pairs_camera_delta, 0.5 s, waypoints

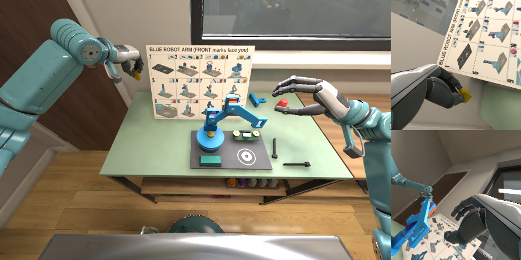R 234 -82 364, -75 -6 66, -43 -72 -55, 38, tips 15 20 124, 24 73 125, 7 73 125. L -242 -232 518, -22 21 95, -56 77 -30, 8, tips 16 -36 125, 24 -60 125, 6 -59 126. Base. Camera 1274, 0 -59 -80

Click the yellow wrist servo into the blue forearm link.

R: position x=+0 y=+0 z=+0 grip=+1 thumb thumb_x=+0 thumb_y=-1 thumb_z=+0 index index_x=-1 index_y=-1 index_z=+0 | L: position x=+110 y=+19 z=-96 rotation rx=+18.1 ry=-5.3 rz=+16.7 grip=-8 thumb thumb_x=+2 thumb_y=-21 thumb_z=-8 index index_x=-2 index_y=+10 index_z=-3 middle middle_x=+0 middle_y=+12 middle_z=-5 | base forward=-2 left=-1 turn_left=+0.0
